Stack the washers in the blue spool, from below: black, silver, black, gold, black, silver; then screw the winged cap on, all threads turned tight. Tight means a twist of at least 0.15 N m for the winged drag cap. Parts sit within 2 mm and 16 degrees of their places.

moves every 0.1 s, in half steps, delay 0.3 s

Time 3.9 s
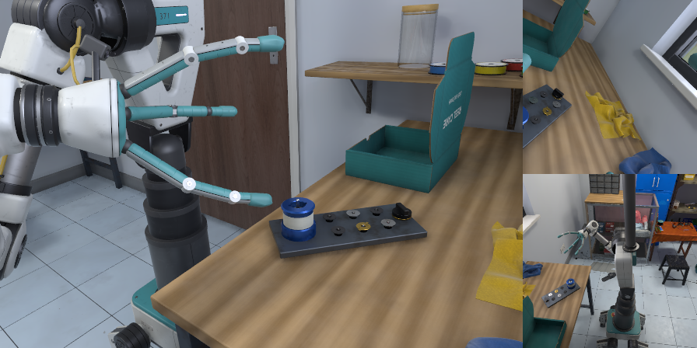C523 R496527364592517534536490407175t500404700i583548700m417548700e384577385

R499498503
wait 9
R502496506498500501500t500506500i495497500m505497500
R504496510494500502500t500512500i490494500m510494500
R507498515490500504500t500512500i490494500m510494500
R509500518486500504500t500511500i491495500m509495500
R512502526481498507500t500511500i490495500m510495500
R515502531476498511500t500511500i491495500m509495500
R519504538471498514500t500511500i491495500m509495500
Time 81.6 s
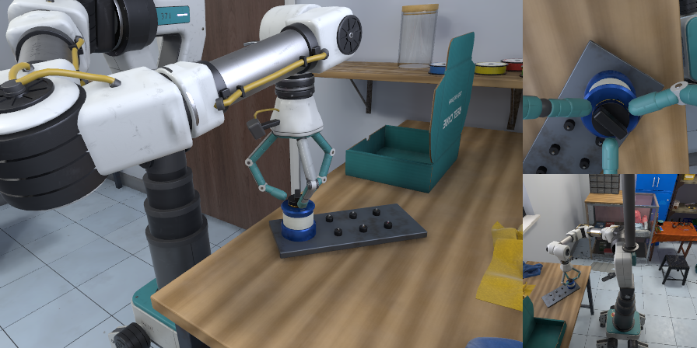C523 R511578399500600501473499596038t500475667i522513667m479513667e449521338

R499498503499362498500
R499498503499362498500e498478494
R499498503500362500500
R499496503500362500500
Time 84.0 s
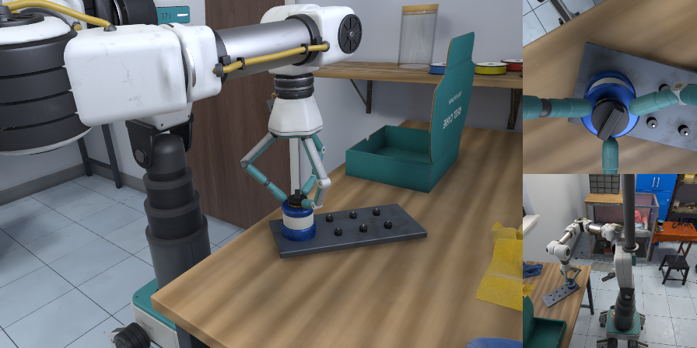C523 R511578399500600500600500490038t500475667i522513667m479513667e450507335

Rt500505500i496498500m504497500
Rt500505500
Rt500500501i496498500m504498500
Rt500502499i498499499m502499499
Rt500505497i496497498m504497498
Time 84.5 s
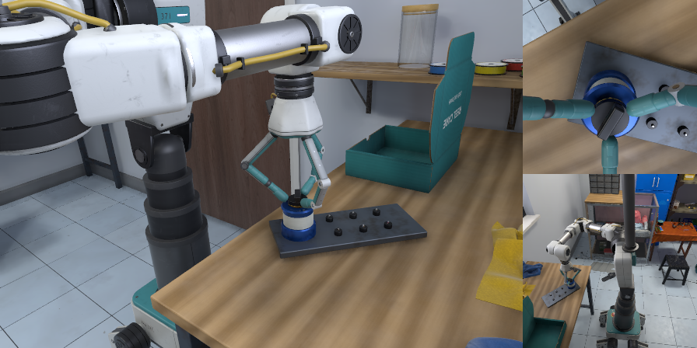C523 R511578399500600500600500491031t500479668i520511667m481511667e450507335

R499498503500504500500
R499498503500530500500i496497498m505497498
R499500503500562500500
R499500503500596500500t500503499i495498498e494504499
R499500503500618500500i494497497m505497497
R499500503498632501500t500504499i493497497m506496497
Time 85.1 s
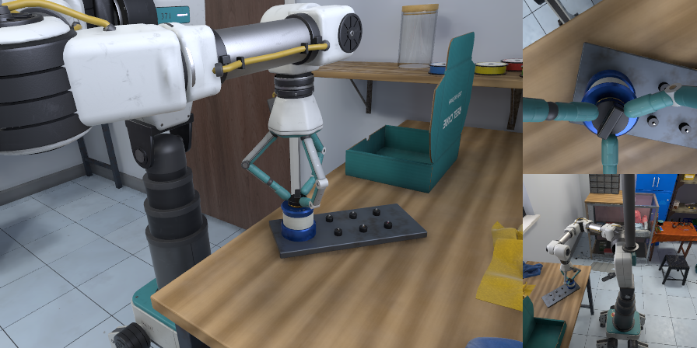C523 R511578399500600500598500482027t500482666i519510667m483510667e450507335

R499500503498636501500
R500500504500638500500t500506498i491496496m508495496
R501500502500638500500
R501500502500638500500t500507497i490495495m510494495
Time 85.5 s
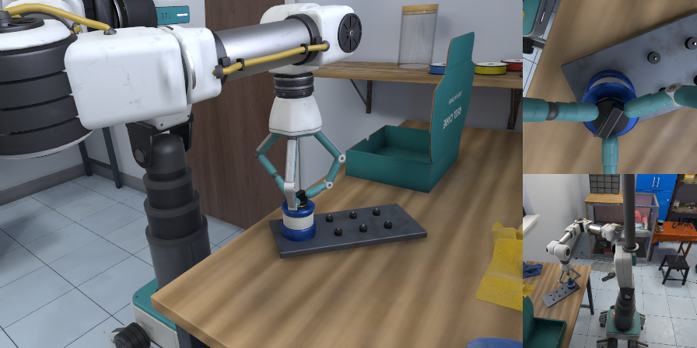C523 R511578399500600500567500426027t500482666i519510667m483510667e450508335

R501500502498638501500
R501500502498638501500t500508496i488494494m511493494e496510500
R501500502498640501500
R501500502500640500500t500509495i487493493m513492493
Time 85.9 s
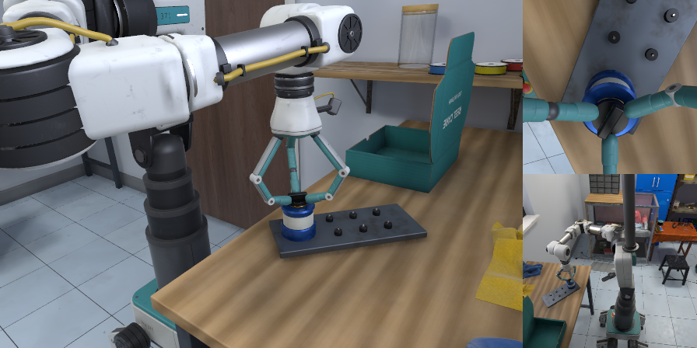C523 R511578399500600500495500400027t500482666i518510667m483510667e450511336

R501500502500638500500
R501500502500638500500t500510495i486492493m514492492
R500500500498638501500
R500500500499638503500
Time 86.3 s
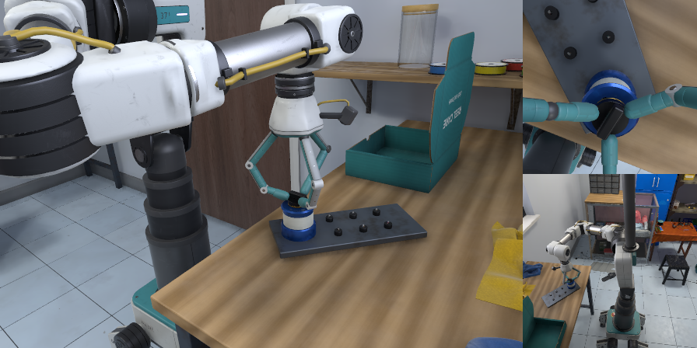C523 R511578399500600500425500434027t500482666i518511667m482510667e450513336

R500500500501638502500
R500500500500638500500e493514500
R500500500500638500500
R500500500499638503500
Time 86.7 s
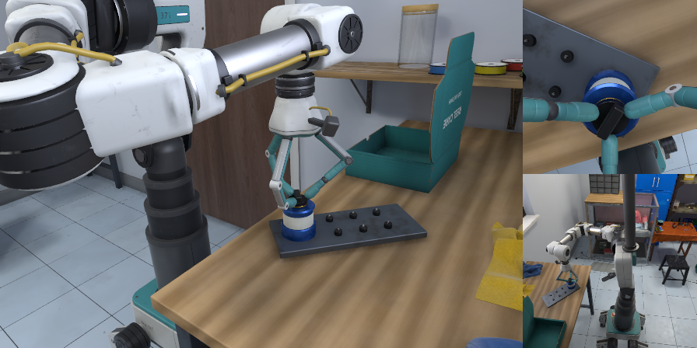C523 R511578399500600500400500507027t500482665i518511667m482510667e450516337

R500500500501638502500
R498500501501638502500
R498500501500638500500
R498500501500640500500
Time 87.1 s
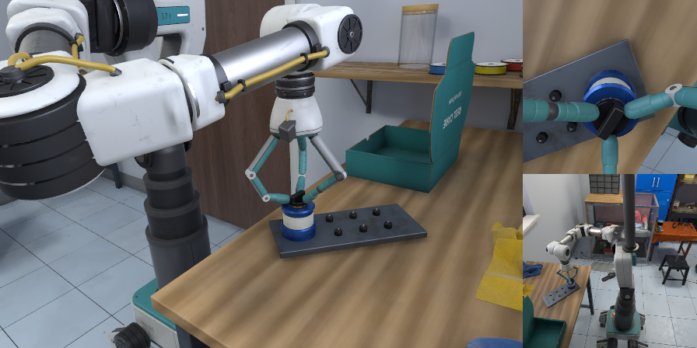C523 R512578399500600500434499575027t500482665i518511667m482510667e450518337

R498500501500636500500e492516503
R498500501501626502500
R499500503501608502500
R499500503500572500500
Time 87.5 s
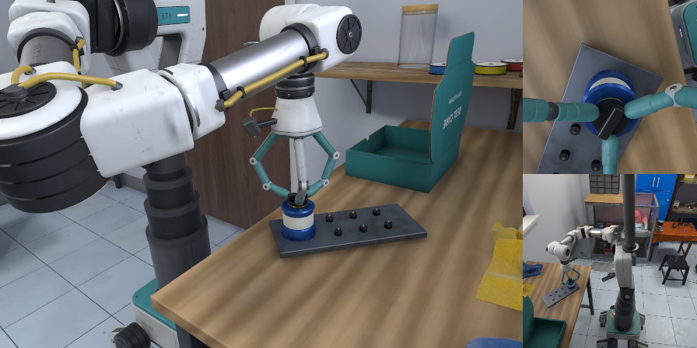C523 R512578399500600500508500600027t500482665i518511667m483510667e449522338

R499500503500538500500
hold
hold
hold
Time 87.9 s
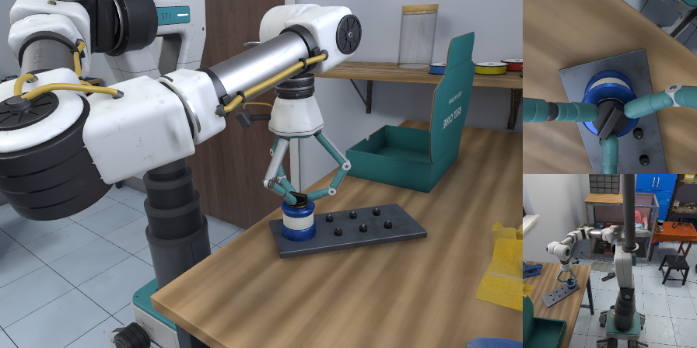C523 R512578399500600500560499580027t500482665i518511667m483510667e449524339

hold
Rt500505498i493496497m507496497
Rt500501500i499500500m501500500
Rt500499500i501500500m499500500
Rt500498500i502501500m498501500
Rt500497500
Rt500496500i503502500m497501500
Rt500496501i502501500m498501500
hold
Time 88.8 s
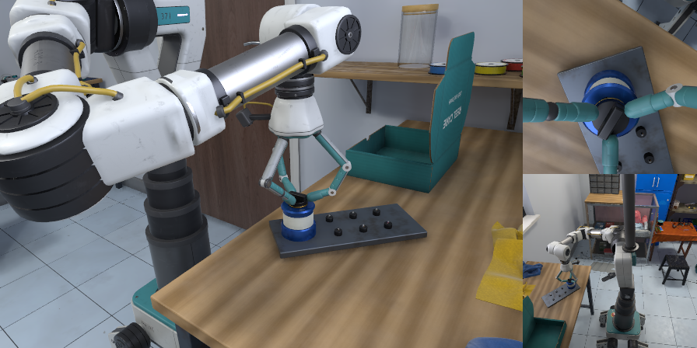C523 R511578399500600501563499578028t500482665i519511667m482511667e449525339

R499498503500476500500t500498501m499501500
R499498503500432500500t500498501
R499498503499392498500t500498501
R499498503499370498500
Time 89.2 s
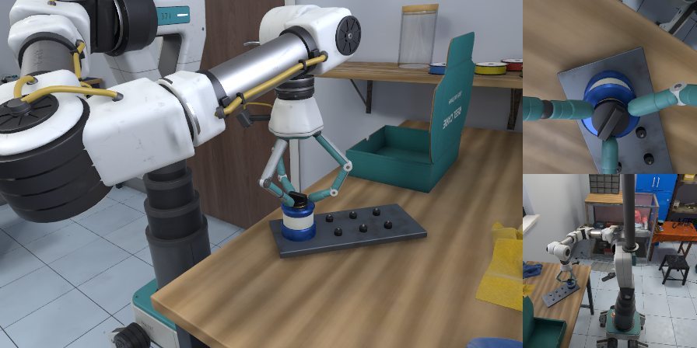C523 R511578399500600501563499578035t500477666i522512667m479512667e449525339

R499498503499362498500
R501498502500360500500i500500501
R499498503500360500500
R499498503500360500500
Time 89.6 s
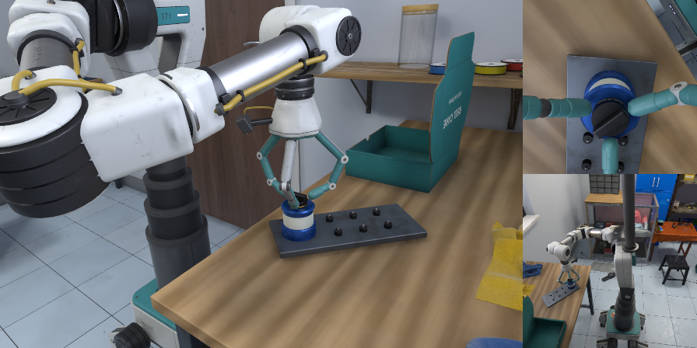C523 R511578399500600501519499598037t500475667i522512667m479513667e449523338

R499498503499358498500e497476492
R499498503499358498500
R501498502499358498500
R499498503500360500500
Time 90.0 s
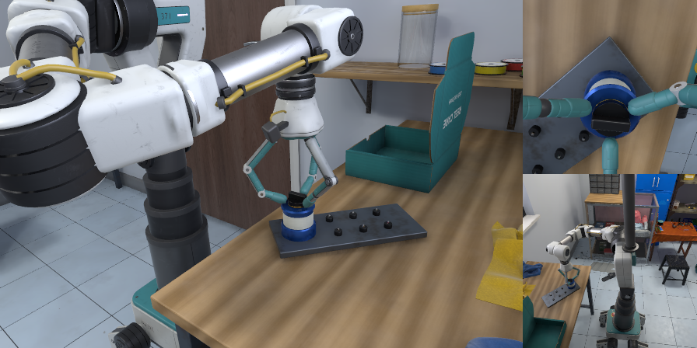C523 R511578399500600501442499582037t500475667i522512668m479513667e449520337

R499498503500360500500
R499498503500360500500
R499498503500358500500
R499498503500358500500
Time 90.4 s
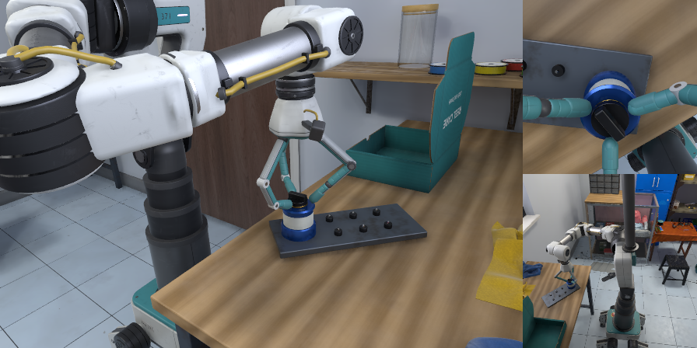C523 R511578399500600500401500514037t500475667i522512668m479513667e450516337

R499498503500358500500
R499498503502360499500
R499498503502360499500e494478494
R499498503501360497500
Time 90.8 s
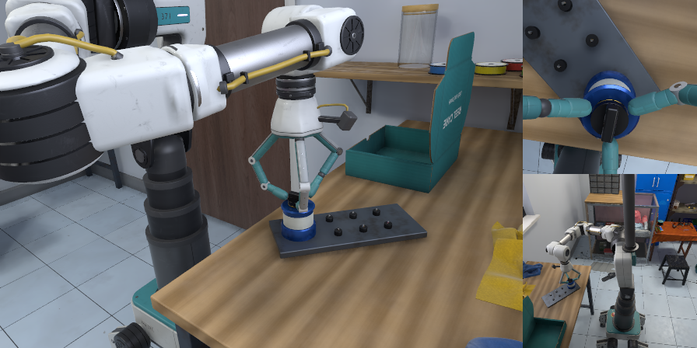C523 R511578399499600500421499439037t500475667i522512668m479513667e451514336

R498496501499358498500
R499498503499358498500
R499498503500358500500
R499498503500360500500
